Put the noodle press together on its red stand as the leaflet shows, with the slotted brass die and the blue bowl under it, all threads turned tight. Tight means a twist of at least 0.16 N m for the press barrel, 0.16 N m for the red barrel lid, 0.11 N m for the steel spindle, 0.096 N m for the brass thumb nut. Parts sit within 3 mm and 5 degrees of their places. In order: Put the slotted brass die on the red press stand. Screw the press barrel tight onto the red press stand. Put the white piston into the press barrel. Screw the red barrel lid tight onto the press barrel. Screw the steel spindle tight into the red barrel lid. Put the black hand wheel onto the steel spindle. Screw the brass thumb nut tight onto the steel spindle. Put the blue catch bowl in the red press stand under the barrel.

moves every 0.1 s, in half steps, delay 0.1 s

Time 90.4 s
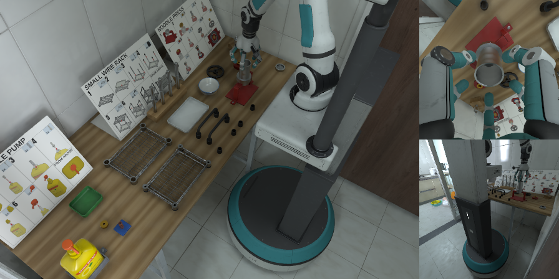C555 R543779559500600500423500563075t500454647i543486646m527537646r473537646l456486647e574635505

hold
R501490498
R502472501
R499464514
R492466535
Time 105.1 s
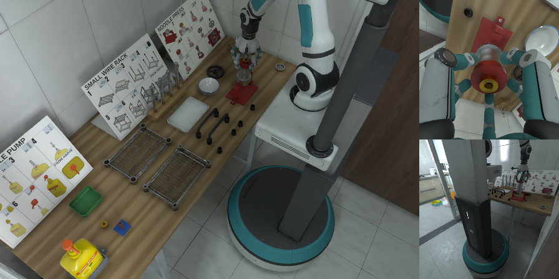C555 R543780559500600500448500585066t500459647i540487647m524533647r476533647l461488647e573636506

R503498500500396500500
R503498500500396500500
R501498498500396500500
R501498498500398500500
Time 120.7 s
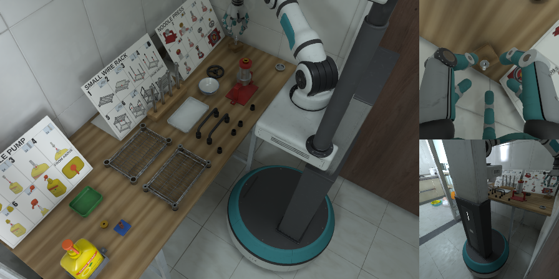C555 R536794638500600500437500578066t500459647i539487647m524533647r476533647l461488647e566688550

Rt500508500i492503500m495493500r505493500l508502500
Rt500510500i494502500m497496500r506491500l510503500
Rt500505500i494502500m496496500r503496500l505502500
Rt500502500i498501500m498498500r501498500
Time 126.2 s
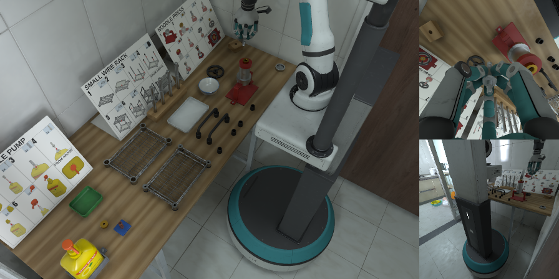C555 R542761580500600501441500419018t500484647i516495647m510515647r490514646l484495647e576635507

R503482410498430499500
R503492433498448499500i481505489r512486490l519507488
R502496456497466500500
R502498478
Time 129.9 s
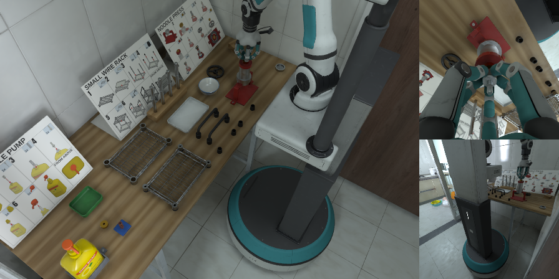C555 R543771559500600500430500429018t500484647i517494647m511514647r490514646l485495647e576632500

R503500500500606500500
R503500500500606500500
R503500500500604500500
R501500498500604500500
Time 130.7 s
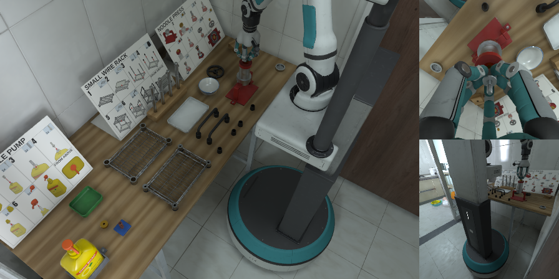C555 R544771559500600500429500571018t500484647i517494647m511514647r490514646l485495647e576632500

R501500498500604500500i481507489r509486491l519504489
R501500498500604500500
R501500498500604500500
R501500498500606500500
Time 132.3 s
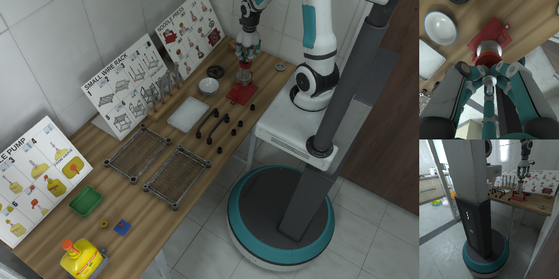C555 R543772559500600500571500429018t500484646i517495647m511514647r490514646l485495647e576632500

R501500498500512500500
hold
Ri480506488
Rt500507496i489504494m494491494r505492495l511503494
Rt500501500i499500500m499499500r501499500l501500500
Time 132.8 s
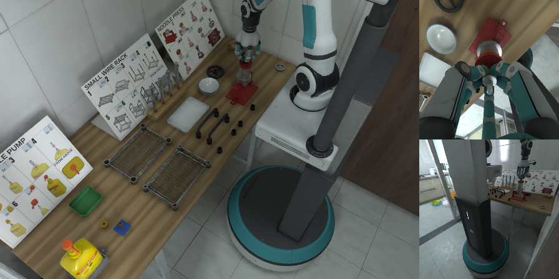C555 R543772559500600500562500422018t500483647i517495647m511514647r490514646l485495647e576632500

R503500500500498500500t500499500i501500500m500501500r500501500l499500500
Rr500501500
R500502500500496500500t500499499i500500499m501500499r500500499l500500499
R500500500500492500500i501500499m501500499r499501499l499500499
R503500500500476500500t500496500i504499500m503503500r497503500l496499500
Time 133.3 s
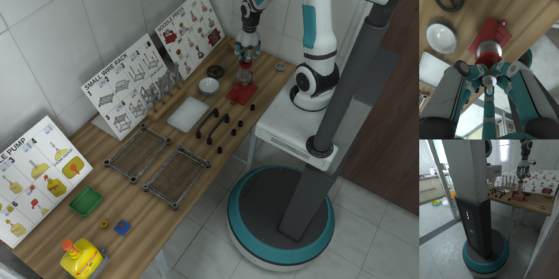C555 R543772559500600500563500423022t500482647i519494647m512516647r489516647l483495647e576632500

R503500500500448500500t500496500i505498500m503504500r496505500l494498500
R501498498500424500500i503499500m502503500r498503500l496498500
R501498498499408502500m500501500
R504498498499400502500i499500500m499499500r501499501
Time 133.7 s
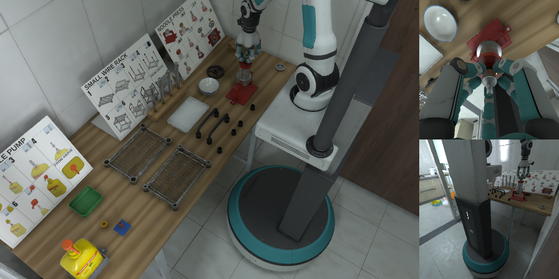C555 R543772559500600500587500450031t500478646i523493647m514519647r486519646l478493647e576632500

R503498500500396500500
R503498500500396500500
R501500498500396500500
R503500500500396500500
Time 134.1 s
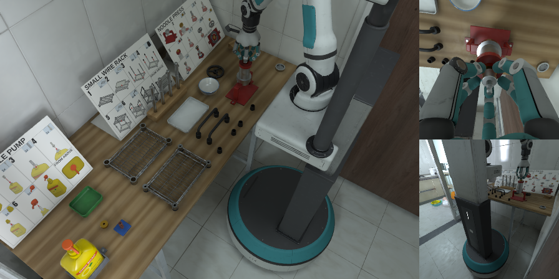C555 R543772559500600500597500524030t500477646i522493647m513519647r486519647l478492647e576632500

R503498500500396500500
R503498500500398500500
R501498498500398500500
R500500500500396500500
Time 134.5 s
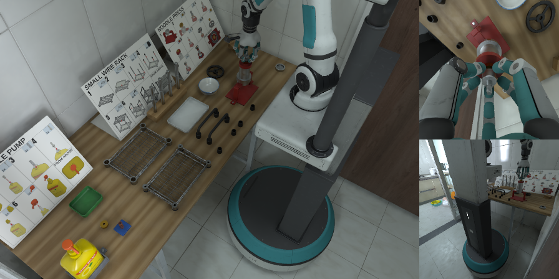C555 R543772559500600500552500585029t500477646i522493647m513519647r487518647l478492647e576632500

R502500501500396500500
R503498500500396500500
R503498500500396500500
R501498498500396500500
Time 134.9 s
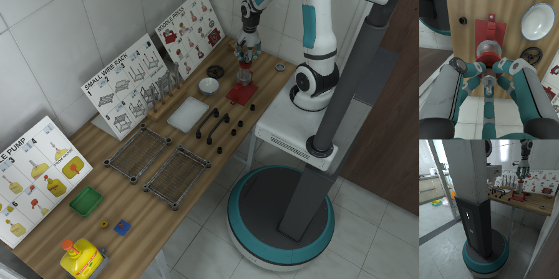C555 R543772559500600500476500597029t500477646i522493647m513519647r487518647l478492647e576632500

R501498498500396500500
R501498498500398500500
R503500500500398500500
R503500500500396500500
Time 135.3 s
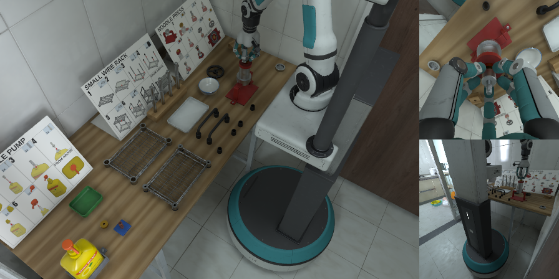C555 R543772559500600500415500552029t500477646i522493647m513519647r487518647l478492647e576632500

R501498498500396500500
R501498498500396500500
R501498498500396500500
R502500501500396500500
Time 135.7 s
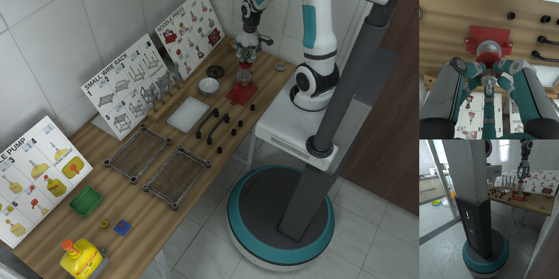C555 R543772559500600500403500477029t500477646i522493647m513519647r487518647l478492647e576632500

R502500501500396500500
R503498500500396500500
R501498498500396500500
R501498498500398500500
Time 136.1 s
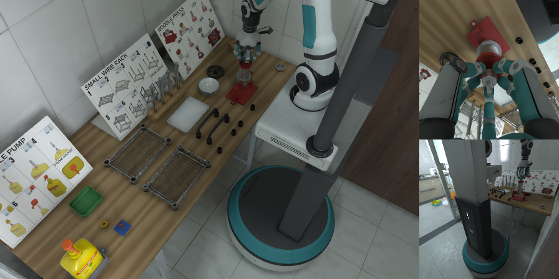C555 R543772559500600500448500415029t500477646i522493647m513519647r487518647l478492647e576632500

R501498498500398500500
R503498500502400501500
R503500500502430501500
R503500500500472500500
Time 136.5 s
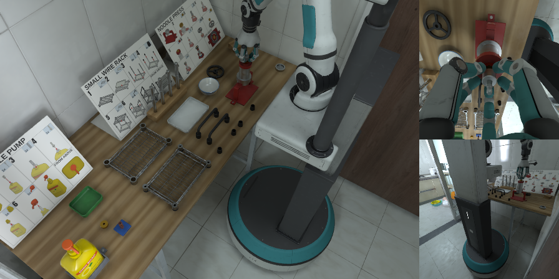C555 R543772559500600500522500402029t500477646i522493647m513519647r487518647l478492647e576632500

R501498498
hold
Rt500501500i498501500m500499500r501498500l502501500
Rt500504500i495502500m497496500r503496500l505502500
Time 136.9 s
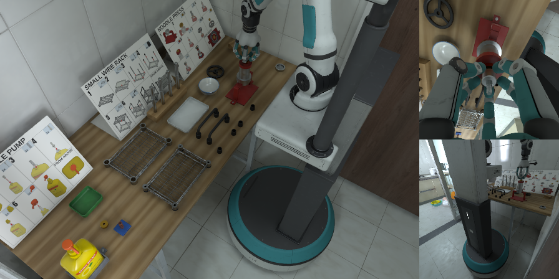C555 R543772559500600500533500406029t500477646i522493647m513519647r487518647l478492647e576632500

Rt500505500i494502499r504495499
R503500500500502500500t500505500i494502499m497496500r504495499l506502499
Rt500505500i499500500m497496500l506502500
R501498498500506500500t500502499i496501498m498497498r502497498l503501498
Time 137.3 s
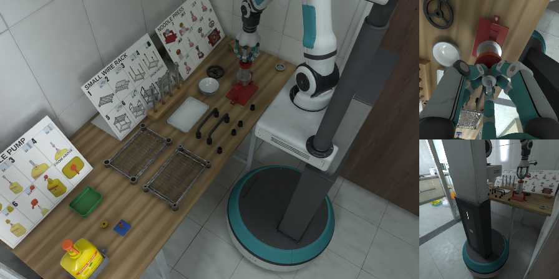C555 R543772559500600500533500405021t500482647i518495647m511515647r489515647l482494647e576632500

R501500498500512500500t500507495i488504493m493491493r507490493l511504493
R503500500500534500500t500513492i481506488m489485488r512484488l518506488
R503498500500562500500t500515491i478507486m487483487r513482487l521506487
R503498500500584500500t500514492i479507487m488484488
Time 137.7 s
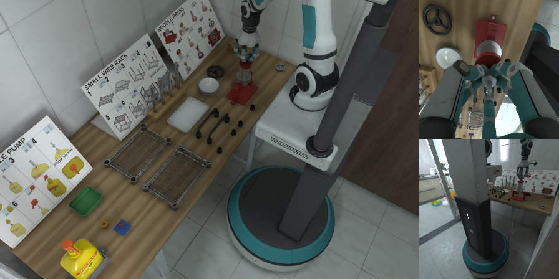C555 R543772559500600500514500401018t500483646i517494646m510514646r490514646l484495646e576632500

R503498500500596500500
R503498500500602500500
R503498500500604500500l520505488
R503498500500604500500
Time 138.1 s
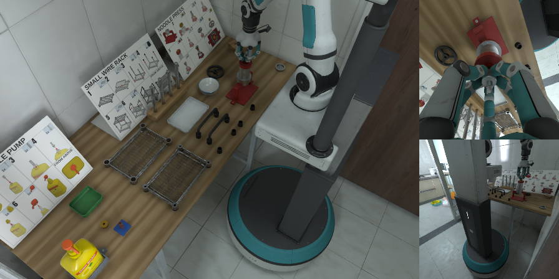C555 R543772559500600500445500417018t500483646i516495646m510514646r490514646l484495646e576632500

R501498498500604500500
R501498498500604500500
R503498500500604500500
R503498500500604500500
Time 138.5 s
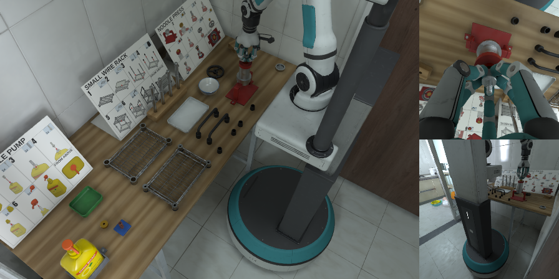C555 R543772559500600500402500480018t500483646i516494646m510514646r490514646l484495646e576632500

R501496498500604500500
R501496498500604500500
R501498498500604500500
R501498498500604500500
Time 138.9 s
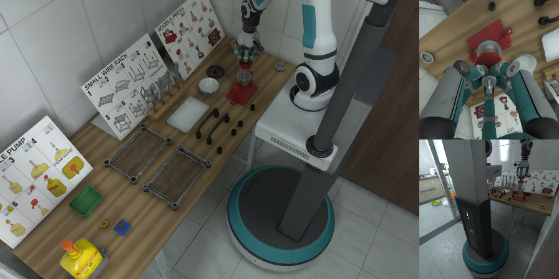C555 R543772559500600500417500555018t500483646i516494646m510514646r490514646l484495646e576632500

R501496498500604500500i480508487r511482487
R501496498500604500500
R501498498500604500500
R501498498500604500500
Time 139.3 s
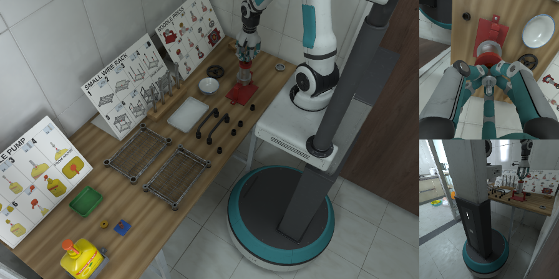C555 R543772559500600500480500598018t500483646i516495646m510514646r490513646l484495646e576632500

R501496498500604500500
R501496498502602501500
R501498498502602501500
R501496498500604500500
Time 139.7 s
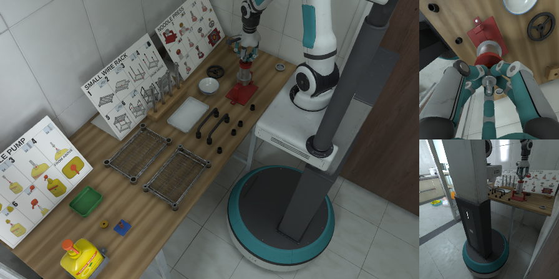C555 R543772559500600500554500584018t500483646i517495646m510514646r490513646l484495646e576632500

R503496500500604500500
R501498498500604500500
R501496498500604500500
R503496500500604500500
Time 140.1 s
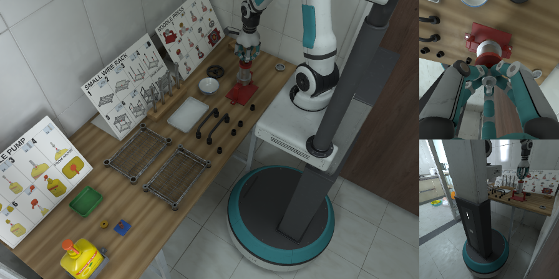C555 R543772559500600500598500521018t500483646i517495646m510514646r490513646l484495646e576633501

R500498500500604500500
R501496498502604501500
R503496500502604501500
R503496500500590500500
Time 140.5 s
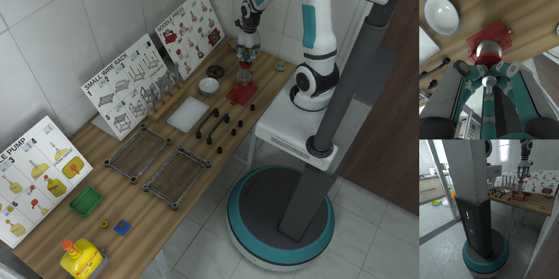C555 R543772559500600500584500446018t500483646i517495646m510514646r490513646l484495646e576632500

R500496500500552500500
hold
R503496500500502500500
hold
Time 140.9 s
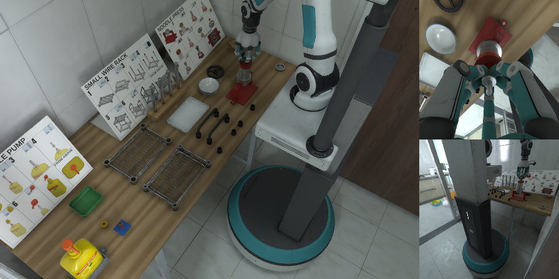C555 R543772559500600500562500421018t500483646i517495646m510514646r490513646l484495646e576633501

Rt500509495i486505492m493489493r508489492l513503492
Rt500502499i497501499m498497499r502497499l503501499
R503496500500498500500t500499500i501500500m500501500r500501500l499500500
hold
R501498498500496500500t500500499i501500499m501500499r500500499l500500499
R501498498500494500500t500499499m501500499r500500499l500500499
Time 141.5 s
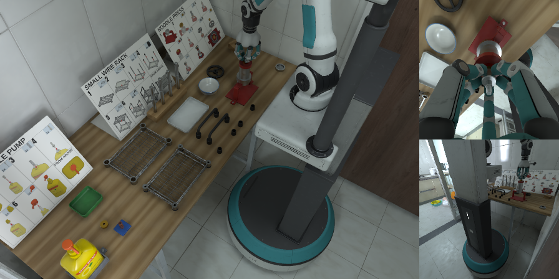C555 R543772559500600500563500422022t500481646i518494647m511516647r489515647l482494647e576632500

R503498500500482500500t500497499i503499499m502502499r499502499l498499499
R503498500500454500500t500497500l497499500
R501500498500428500500t500499500i502499500r499502500l498499500
R501500498500410500500t500500501m501501501
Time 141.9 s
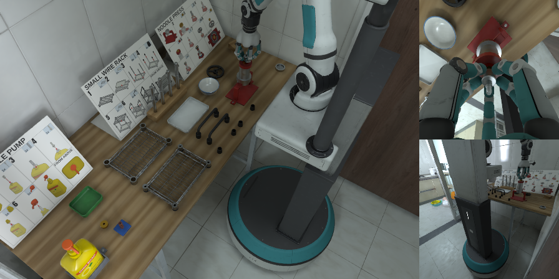C555 R543772559500600500576500434026t500479645i520494646m512517645r488516646l480494646e576632500

R501498498500400500500t500499501r499501500l499500500
R503498500500396500500i501500501
R503498500500396500500
R503500500499398502500
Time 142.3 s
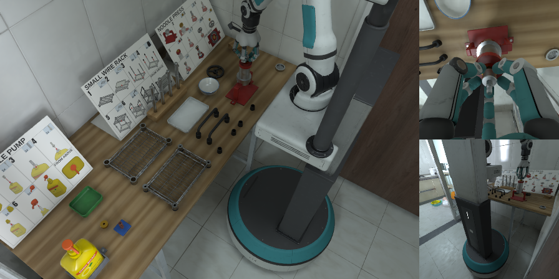C555 R543772559500600500600500501028t500478646i521493646m513518646r487518646l479493646e576632500

R501500498499398502500
R501498498500396500500m500501500
R501498498500396500500l499500500
R503498500500396500500
